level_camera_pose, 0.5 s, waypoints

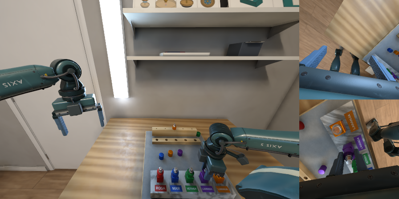R 238 452 264, 0 100 1, -20 1 -98, 27. L -246 246 304, 0 100 0, 91 0 41, 110. Base. Camera 551, 0 40 92, 100 0 0
R560613316500600501480501402027 L439562326500600500591500541110 B500500500

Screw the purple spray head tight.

R560613316500600501403500476021
